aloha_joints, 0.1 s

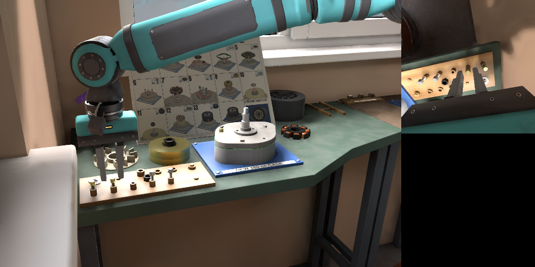R joints -4 24 83 0 72 69, 884 59 54, 0 0 -100, 90 43 0, 22. Base. Camera 611 690 396, 14 -92 -36, -99 -14 -1
[-0.073, 0.423, 1.452, -0.003, 1.262, 1.198, 0.20, 0.000, 0.000, 0.000]

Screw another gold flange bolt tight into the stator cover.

[-0.072, 0.424, 1.458, -0.003, 1.254, 1.198, 0.20, 0.000, 0.000, 0.000]
